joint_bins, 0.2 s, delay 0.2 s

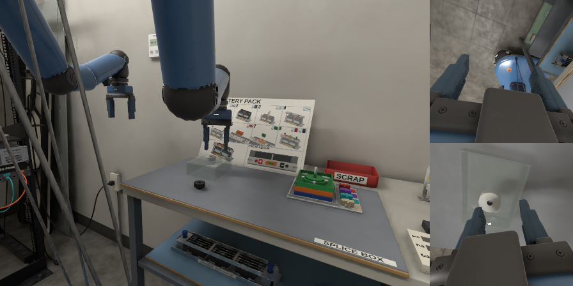R joints -10 12 96 0 -107 -4, 498 -142 103, 0 -1 -100, 25 -97 1, 54. L joints 11 26 88 0 -114 -11, 569 308 177, 0 0 -100, 0 -100 0, 94. Torso joints 801. Base. Camera -188 -376 261, 93 32 -20, 33 -94 3

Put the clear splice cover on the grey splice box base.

126 128 127 128 128 129 146 128 128 128 128 128 128 255 128 128 128 128
